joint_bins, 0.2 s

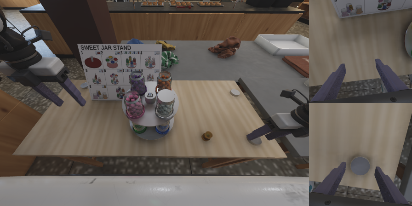R joints 101 100 -111 119 -97 82 20, 301 -468 41, 0 0 -100, 0 -100 0, 74. L joints 125 68 -114 118 -75 93 48, 381 316 189, 0 0 -100, 1 -100 0, 76. Torso joints 355. Base. Head 0 53. Camera 144 0 495, 60 0 -80, 0 -100 0

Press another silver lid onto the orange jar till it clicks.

123 126 123 126 125 119 129 147 128 128 128 128 128 128 128 151 128 128 128 128 128 128
